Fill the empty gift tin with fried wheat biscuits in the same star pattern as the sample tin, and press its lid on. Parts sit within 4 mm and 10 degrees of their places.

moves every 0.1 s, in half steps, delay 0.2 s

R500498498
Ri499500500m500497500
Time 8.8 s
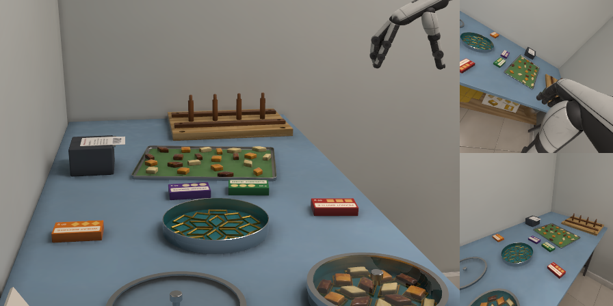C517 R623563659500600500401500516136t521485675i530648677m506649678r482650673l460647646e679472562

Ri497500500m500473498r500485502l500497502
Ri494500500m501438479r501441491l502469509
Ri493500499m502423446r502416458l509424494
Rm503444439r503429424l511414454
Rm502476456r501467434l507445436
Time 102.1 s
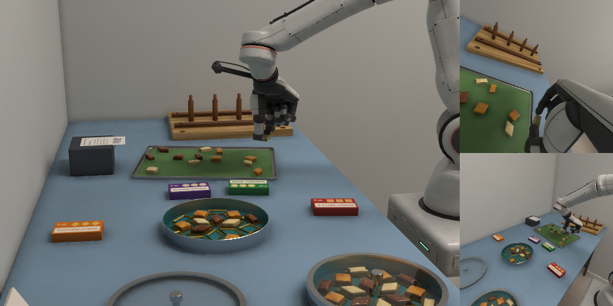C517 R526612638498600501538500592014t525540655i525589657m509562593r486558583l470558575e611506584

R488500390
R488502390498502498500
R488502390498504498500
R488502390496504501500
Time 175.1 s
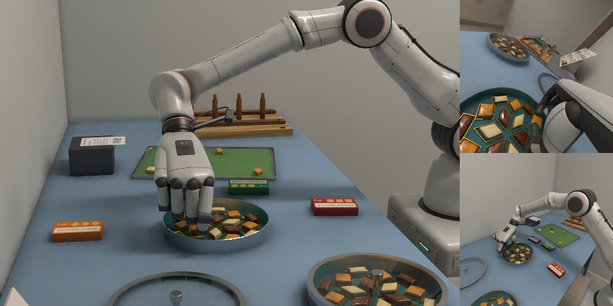C517 R488625521502600493521493403009t525544655i525585657m509563592r485560581l469559574e571529569

Rt500498500i500502500
Rt500497500i499504500
R502496502t500497500i499504500
R500488502t500496500i499508500m500499505r500498503l500499502
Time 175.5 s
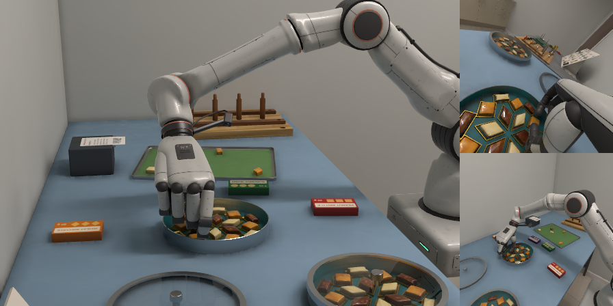C517 R488627521502600493523493403011t525542655i525586657m509563592r485560581l469559574e571530569

R501476504t500499500m500499508r500498506
R501458512500510500500i500503500m500500509l501497505
R502446526502520500500i500501500m500500508l501499504
R499442551502526500500t499495500i499505500r500500503
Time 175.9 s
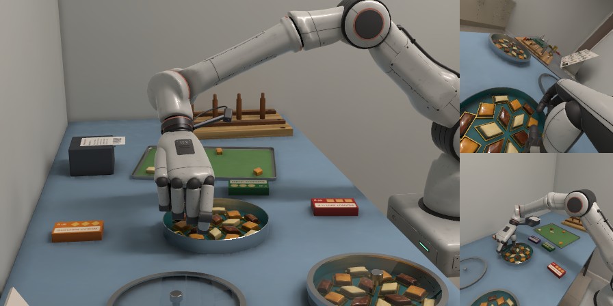C517 R488622522502600494520493402017t524539655i524594657m509562599r485558586l469557577e572528570

R496452577500530500500m500499503r500500503l500500502
R495468597500534500500l500500502
R494482606502534500500m500500501r500500503l500500502
R493492608502532500500r500500503l501500502
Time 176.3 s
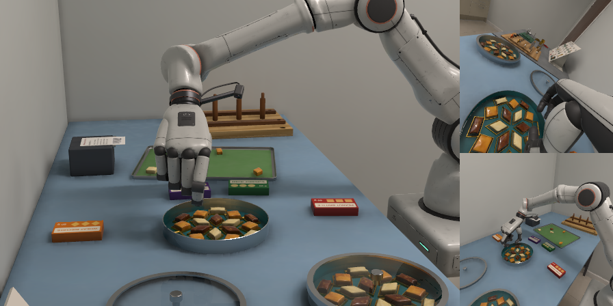C517 R487613534500600494501494400023t524535655i524598657m509562605r486558589l469557580e579522574

R493498610504532499500r500500503l501500502
R493498610504532499500
R493498610504532501500l501499502
R493498610504532501500
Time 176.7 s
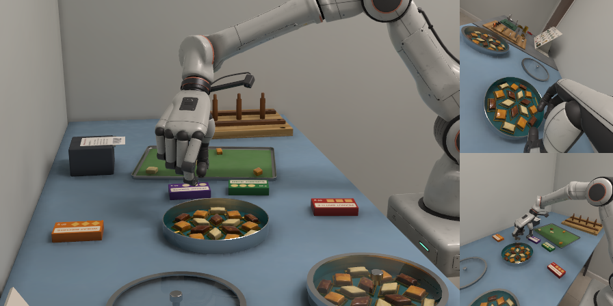C517 R485611561500600495473495404025t524534655i523599657m509562605r486558593l469556583e586517584

R493498610502534500500
R493500610502534500500t500500499
R493500610504532499500
R493498610504532499500
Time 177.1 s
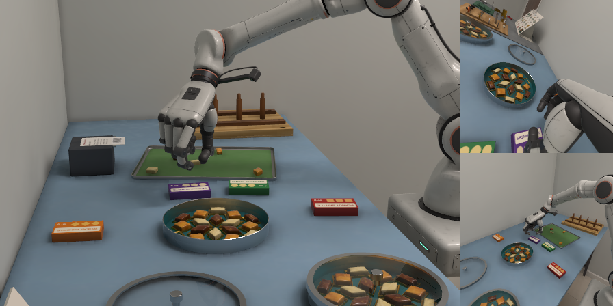C517 R483611582499600495452496412025t524534655i523599657m509562605r486558594l470555585e589516590

R493498608504532499500
R493500608504534499500
R491500610504534499500
R491502608504532501500
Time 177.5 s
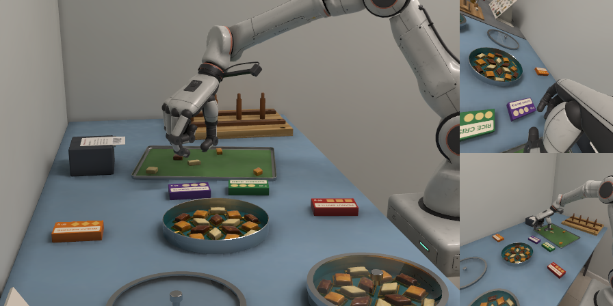C517 R482611606499600497432497427025t524534654i523599657m509562605r486558594l470555585e591516596

R492510606504532501500
R494526595504532499500
R493542581504534499500
R495550554504532499500
